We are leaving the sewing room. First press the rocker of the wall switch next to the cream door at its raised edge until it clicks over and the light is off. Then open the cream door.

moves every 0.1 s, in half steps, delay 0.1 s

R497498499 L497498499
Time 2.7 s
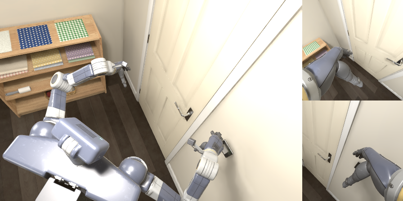C559 R600722328500593538572474564096t515488623i521606624m504606625r487607622l472604602e581751257 L502727419546588491491495401096t515512623i521394624m504394625r487393622l472396602e418733405

R501512497502504493500
R506534493502512484500
R513560490505520474500 L495500498
R521580487509526464500e456626509
R523588487510528460500e437648521
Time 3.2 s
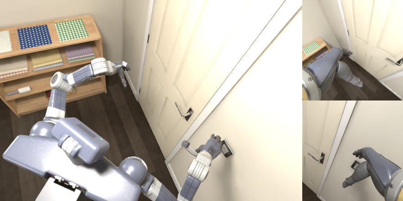C559 R604731327518590540574461555096t515488623i521606624m504606625r487607622l472604602e578760255 L502727419546589491491495401096t515512623i521394624m504394625r487393622l472396602e418732405

R522586489508528460500e416644522
R520580490505526464500e398634530
R516570491506524467500e386620543
R516562491506522472500e377606558
R516560491505520474500
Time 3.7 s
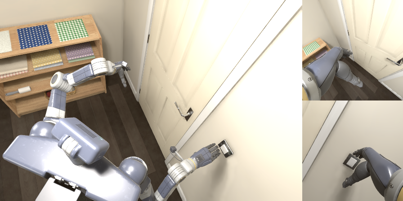C559 R611752325556574537567433534096t515488623i521606624m504606625r487607622l472604602e554798263 L502727419546588491491495401096t515512623i521394624m504394625r487393622l472396602e418733405

R526558496507520474500e359576599
R540560503506520472500e364552608
R550550512503514480500e423522572
R558524520501508491500e503502523
R552504518e541494501
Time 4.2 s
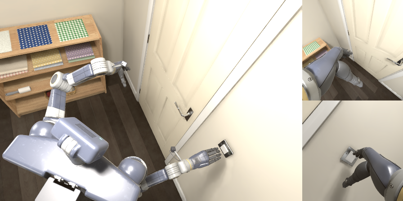C559 R622766326575559529555419522096t515488623i521606624m504606625r487607622l472604602e522815285 L501727419546588491491495401096t515512623i521394624m504394625r487393622l472396602e418733405

R539498512e539494500
R527498509e527496498
R519498510e525496497
R514500507
hold
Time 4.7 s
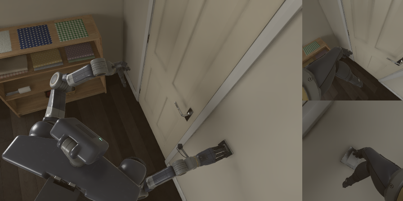C559 R631766330576558529554419521096t515488623i521604625m504603625r487607622l472604602e530813285 L501727418546588491491495401096t515512623i521394624m504394625r487393622l472396602e418733405

Rm501505500 L504500500
Ri501503499m501506500
Rt500501501i501501500m501502500r500499500
R493506503t500509501i500492500m500492499r500491500l500493504 L491500510503500501500
R467506504t500512501i500489500m500490499r500488500l500491505 L473504530507500502500
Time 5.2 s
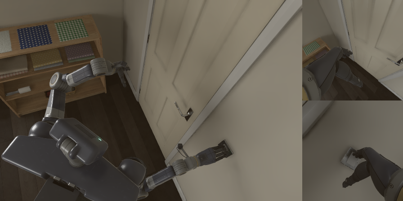C559 R631765330577557529554418520096t515488623i521603625m504602626r487606622l472604602e530813285 L501727419546588491491495401096t515512623i521394624m504394625r487393622l472396602e418733405

R436502506499498503500t500514501i500489500m500489500r500488500l501491504 L449506555512500504500
R406498507t500506502i500500501m500501501r500494500 L423506576517500504500
R397500524498498501500t500516500i500495501m500499500r500496500l500497501 L404510588521498505500e421528491
R406506544499498503500t500497498i500498500m500498500l500498501 L397516593524498506500e412532485
R427516566500496504500i500500499 L394522590524500506500e421542480
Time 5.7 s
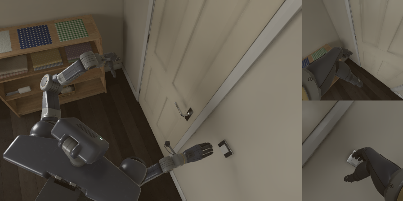C559 R611767335575559529555419522070t515507626i521591627m504593625r488592622l472594607e514816289 L483729439542591505491509401096t515512623i521394624m504394625r487393622l472396602e404738404

R449522583t500494499m500499500r500499500 L391528584522500506500e422550473
R461524591499496503500t500513500i500495500m500496500e511500489 L387534573519498505500e421554465
R463524592499496503500t500502500i500498500m500499500 L383538562519498505500e425556459
R463524590499496503500t500510500i500494500m500496500 L377544553519500505500e431566450
R461522591t500494499i500502500m500501500 L375544549519500505500e440564446
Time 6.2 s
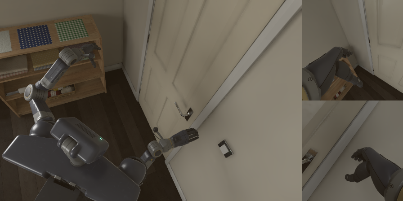C559 R597773359572562531557421524065t515508625i521588626m504589625r488591622l473592608e511815288 L452739460537590522490527404096t515512623i521394624m504394625r487393622l472396602e382751395

R463522592499498503500 L374548541517498506500e449564443
R465522591499496503500 L373554533517498506500e456566438
R465522591t500497500 L373556521519500505500e462568431
R463524592499496503500m500501500 L372560508519500505500e468570425
R463524592 L370562493519498505500
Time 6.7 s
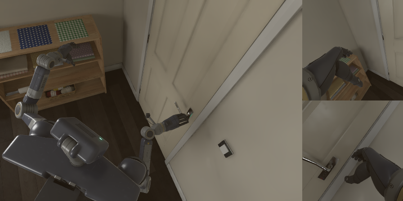C559 R587780385571563532557422527071t515504624i521590626m504590625r488591622l473592608e534813293 L417753470533587537489543410096t515512623i521394624m504394625r487393622l472396602e368769378

R468528592499496503500 L372564482519498505500
R478534591 L375564472519500505500
R489542586501498502500 L377566467520500507500
R496540572 L381564455523498508500e514556421
R502532553 L384560441525498509500
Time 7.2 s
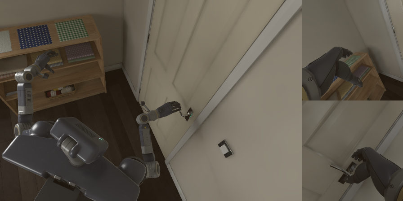C559 R581788408569564533557423528072t515503624i521590626m504590625r488591622l473592608e547806311 L385769466529581552488557419096t515512623i521394624m504394625r487393622l472396602e366789356

R503520529 L393552426527500509500
L407544418530500510500e559556453
L428534427525500509500e561546480
L451526446518500508500e546530497
R502500499 L475514469509500505500e524514501
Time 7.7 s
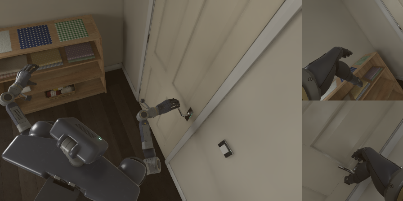C559 R581793416569564534557423528072t515503624i521590626m504590625r488591622l473592608e548803317 L356783447522566572484575436096t515512623i521394624m504394625r487393622l472396602e378803341

L491506488
hold
hold
hold
hold
L503496497
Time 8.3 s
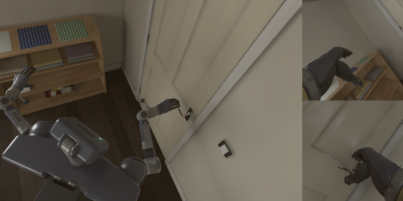C559 R581793416569564534557423528072t515503624i521590626m504590625r488591622l473592608e548803317 L354784445521564573482576438096t515512623i521394624m504394625r487393622l472396602e381805341

R502500495 L502496495
L502496495
hold
hold
R504500499i500501500m500499500r500499500l500499501
R514512503t500509500i500493500m500491500r500491500l500488501
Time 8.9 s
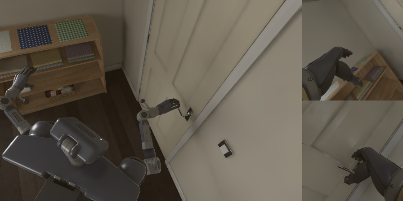C559 R581793416569564534557423528072t515503624i521590626m504590625r488591622l473592608e548803316 L354784445521565573482576438096t515512623i521394624m504394625r487393622l472396602e381805341

R530526510501500502500t500511500i500490500m500488500r500488500l500486501
R540536514t500511500m500488500r500488500l500489500
R543540517t500510500i500490500m500488500r500488500l500490499
R541542516498500501500t500510500i500488500m500488500r500488500l500488500
R535542512497500499500t500509500i500487500m500487500r500488500l500488500
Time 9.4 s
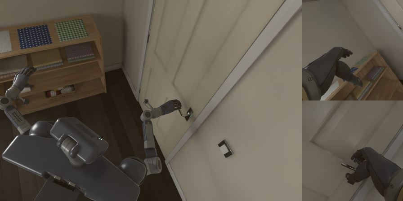C559 R588800419569564534558423528047t515515625i521580626m504576626r488577622l473577609e549803317 L354784445521565573482576438096t515512623i521394624m504394625r487393622l472396602e381805341

R517536504494500496500t500510500i500486500m500492500r500489500l500495500e508494503
R500530496490500496500t500511500i500493500m500494500r500495500l500496500
R496528491482500492500t500501499i500497499m500498499r500496500l500499500
R496530491477500490500t501507498i500493498m500497499r500495500
R497534488471500488500t502516494i499485496m500495498
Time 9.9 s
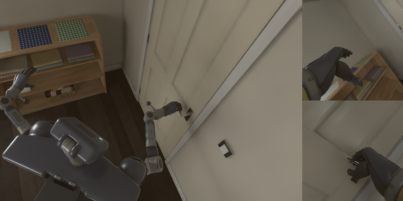C559 R593809420572564528554424535021t515529625i521569627m504563626r488563622l472569610e550802318 L354784445521565573482576438096t515512623i521394624m504394625r487393622l472396602e381805341

R499534486466500485500t503527489i499478493m500492497
R500534483465500484500t503526488i499477492m500492497r501494498l501496499
R498532479465500484500t502518491i499476492m501492497
R497530475466500485500t500505499i499480494m500496499
R498530473466500485500t499497503i500484496m500499501r500498499l500499500
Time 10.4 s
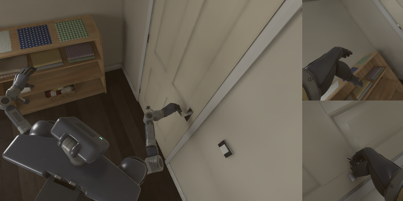C559 R595815418580559510544430556000t518554614i521563624m504554622r488557621l473568609e550801318 L355784445521565573482576438096t515512623i521394624m504394625r487393622l472396602e381805341

R497530471465500484500t499491505i500488497m500501501r500499500
R498526468467500483500t499487505i500491498m500503501r499501500
R502524473468500485500t498481508i500501501m500508503r499507501l500497500
R503522475471502486500i500504501
R486520475479504491500m500508503
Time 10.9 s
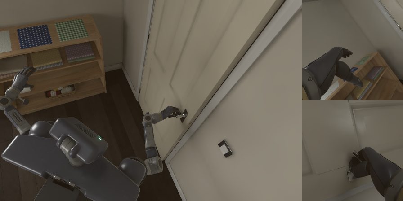C559 R595820412588547494535444575000t516542621i521558624m504553622r488557621l473566609e550802317 L354784444521564573482577438096t515512623i521394624m504394625r487393622l472396602e381805340

R471518475490508497500i500504501m500509503
R448508482509506505500i500501501m499507502 L506496498
R438498490523502508500m499506502e485508500
R436490497530498510500i500499501
R440484500533498513500i501499501m500508503 L499498496
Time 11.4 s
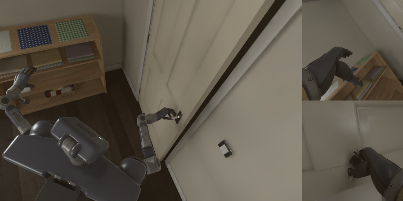C559 R585821409587548489540445573013t515533625i521563625m504558624r487562621l473564609e547804317 L355784445521565573482576438096t515512623i521394624m504394625r487393622l472396602e381805341

R442482501535498512500
R445480502535498512500m500509503
R445480502535498512500i500498500
R444478501535498512500m500509503
R444476501535498512500m500509502 L500498496
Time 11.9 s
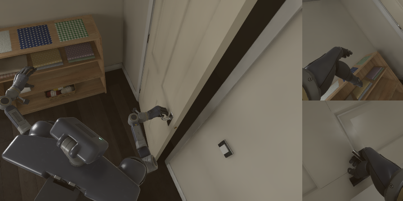C559 R570816411580560505549430552014t515533625i522564626m504559625r487562621l473564609e542805319 L355784445521565573482576438096t515512623i521394624m504394625r487393622l472396602e381805341

R444476499535500512500i500496499
R442476499532500511500i500495499m499508502
R442476499530500510500
R449482497523500508500i500500499m500497499
R460486497516500507500i500502500m500494498
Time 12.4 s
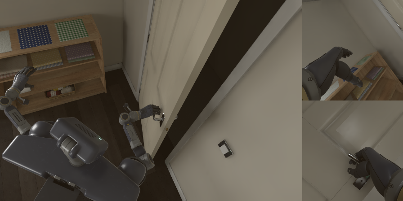C559 R554810412573564524557424530016t515533625i521559626m504569627r487562621l473564609e537806322 L354784445521565573482576438096t515512623i521394624m504394625r487393622l472396602e381805341

R477492496508500503500m500494498
Rm500496499
hold
hold
R494486500500498500500t500492500i500508500m500507500r500508500l500508500
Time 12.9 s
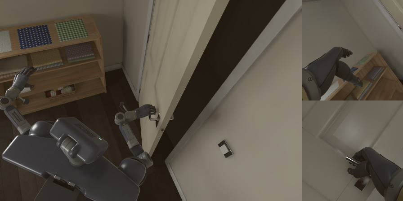C559 R548808412571564529560424524014t515533625i521561626m504562625r487562621l473564609e535806323 L354784445521565573482576438096t515512623i521394624m504394625r487393622l472396602e381805341

R482472498500494500500t500484500i500516500m500514500r501511500l499515500
R467458487501490502500t500476499i500523500m500520500r501517501l499523500e504498505
R454450471502488499500t500481499i500518499m500516500r500519500l501515501e502502495
R459448445503486497500i500511500m500513500r500513500e500514468
R473458422502486495500r500508499l501502500e498526434
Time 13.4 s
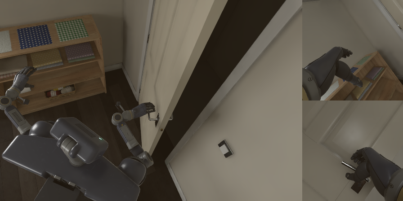C559 R541800410569564534558423528055t515511624i521583626m504580625r488579622l472586610e536806323 L354784445521565573482576438096t515512623i521394624m504394625r487393622l472396602e381805341

R493472417504488494500r500503500l500502499
R504482423504490494500
R508488428504492494500
R507490441504494494500l499504499
R505488457505494496500l499503499e353506384
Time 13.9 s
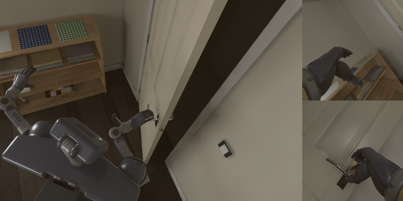C559 R538792390567560543551420532065t515507624i522587626m504587625r488588622l474586610e529814298 L355784444521565573482576438096t515512623i521394624m504394625r487393622l472396602e381805341

R502490467505496496500l499504499e358488408
R502496467503496497500l499501500e398478427
R506496465501496497500e435476440
R508496465501496497500
R509494462503496497500
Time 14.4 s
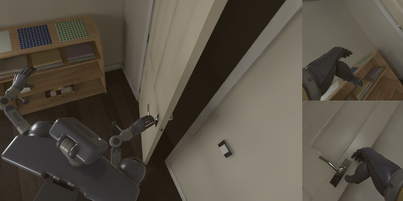C559 R539790381567557547547418532065t515507624i522587626m504587625r488588622l472590609e499811274 L354784445521565573482576438096t515512623i521394624m504394625r487393622l472396602e381805341

R518488441504492494500
R530482419506486493500
R554478420506482493500
R583476437504480494500e482446432
R584480462501482497500
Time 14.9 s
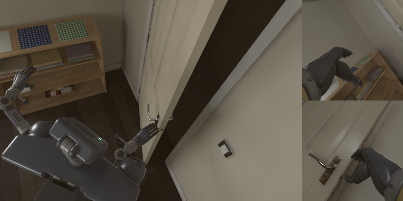C559 R546786365564552557539414533065t515507624i522587626m504587625r488588622l472590609e491798251 L354784444521564573482576438096t515512623i521394624m504394625r487393622l472396602e381805341

R564488483500488500500
R552492495500492500500e485514527
R549490493500494500500e511520522
R549488493502494499500e553522498
R550490495500492500500e591518479
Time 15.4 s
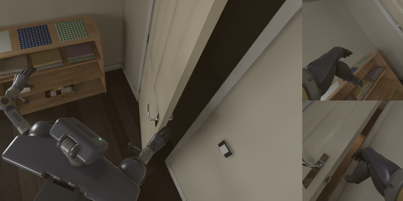C559 R563782360558551564534414538065t515507624i522587626m504587625r488588622l472590609e488797251 L354784445521565573482576438096t515512623i521394624m504394625r487393622l472396602e381805341

R554492496500490500500e604512474
R557488497500490500500e600502475
R555488498500490500500e594492478
R553488509500488500500
R551488525502484499500
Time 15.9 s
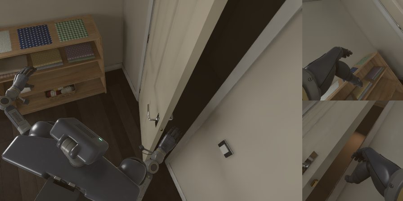C559 R576779360551551570530414541065t515507624i522587626m504587625r488588622l472590609e514798244 L355784445521564573482576438096t515512623i521394624m504394625r487393622l472396602e381805341

R552488538502480499500e615482508
R547490554500476500500e620478519
R535490578502470499500e628472540
R521492586502470499500
R512496573502476499500
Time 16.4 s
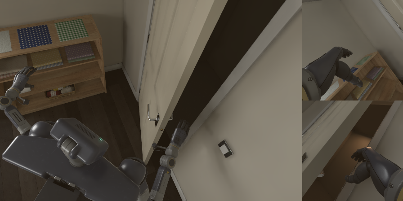C559 R588776374534551579520414546065t515507624i522587626m504587625r488588622l472590609e548791248 L355784444521564573482576438096t515512623i521394624m504394625r487393622l472396602e381805341

R506498547502486499500
R503498518
hold
R499500496500500500500
hold
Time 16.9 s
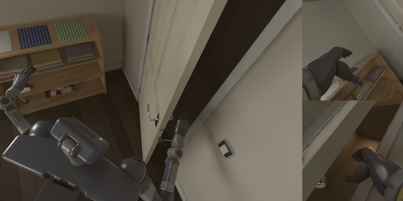C559 R589776386525550583514413548065t515507624i522587626m504587625r488588622l472590609e560788255 L355784445521565573482576438096t515512623i521394624m504394625r487393622l472396602e381805341

hold
hold
R483498496
R466498496
R457498495500498500500
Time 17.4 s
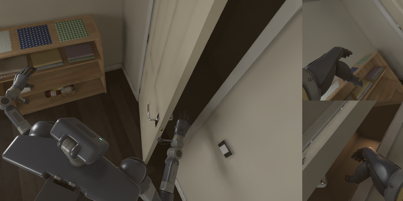C559 R588776386524550583514414548065t515507624i522587626m504587625r488588622l472590609e560788255 L355784445521565573482576438096t515512623i521394624m504394625r487393622l472396602e381805341

R455498496
R454498497500498500500
R451500496500496500500
R439500492500494500500
R423498490500492500500
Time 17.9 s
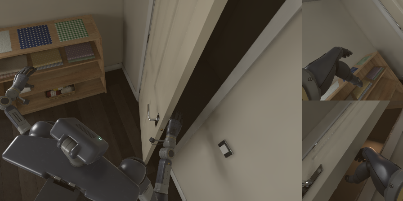C559 R576776385523550583513414548065t515507624i521587626m504587625r488588622l472590609e555792254 L355784445521565573482576438096t515512623i521394624m504394625r487393622l472396602e381805341

R399496490499490498500
R392496489497492499500
R389498492496492500500i500499499
R391500496496490500500 L500500500
R394500499498490501500
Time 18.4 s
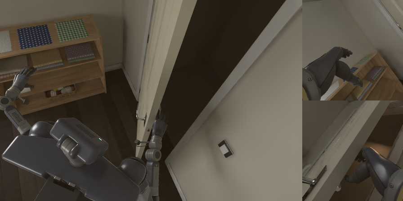C559 R550776383517552584510414551065t515507624i521587626m504587625r488588622l472590609e546797253 L354784444521565573482576438096t515512623i521394624m504394625r487393622l472396602e381805341

R395500501498492501500e464530523
R394498503496492501500e472530533
R393498506496492501500i500501501e476530542
R392498509498492501500e478532552
R391498513497492499500e477532561
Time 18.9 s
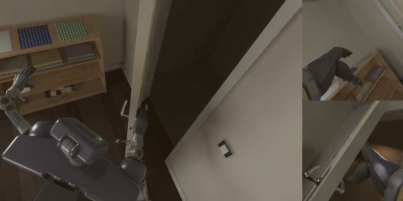C559 R521776384510554584507416553065t515507624i521586625m504587625r488588622l472590609e536805261 L355784445521565573482576438096t515512623i521394624m504394625r487393622l472396602e381805341

R393500517497490499500e469532568
R394500521497490499500e462528571
R395500522496490501500
R396500526496492501500
R398500530497492499500
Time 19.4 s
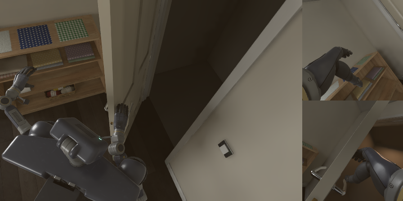C559 R492775390504556583503417556065t515507624i521587626m504587625r488588622l472590609e526813279 L354784445521565573482576438096t515512623i521394624m504394625r487393622l472396602e381805341

R399498532497490499500
R402498535498490501500
R403498538498492501500
R405498542498492501500
R406498546498490501500i501499499
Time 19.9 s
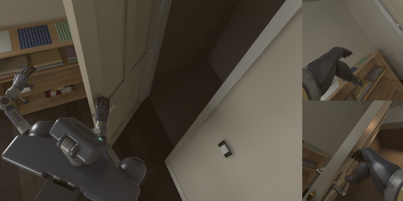C559 R464775400498558582499418558065t515507624i521587626m504587625r488588622l472590609e509815297 L354784445521565573482576438096t515512623i521394624m504394625r487393622l472396602e381805341

R409498547497490499500e433480548
R412498550497492499500
R419498550498492501500
R426498547498492501500i500501501
R436498545498494501500
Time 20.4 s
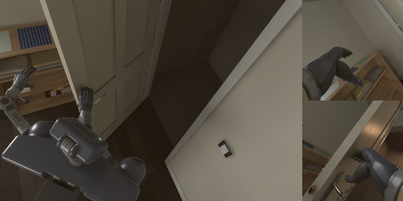C559 R439775414492560580494420560065t515507624i521586625m504587625r488588622l472590609e492809311 L354784445521565573482576438096t515512623i521394624m504394625r487393622l472396602e381805341

R442498543498494501500
R448498536498494501500
R458498525498496501500
R492498490497500499500
R523498454496502500500
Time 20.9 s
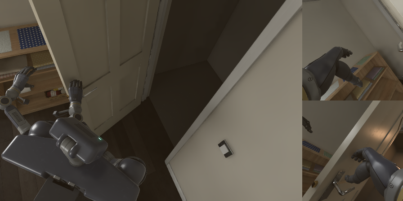C559 R422775425489562578491422561065t515507624i521587626m504587625r488588622l472590609e482801320 L354784445521565573482576438096t515512623i521394624m504394625r487393622l472396602e382805341

R532498446496504501500 L502496495
R525498460498504501500
R513500480
R504500494
hold
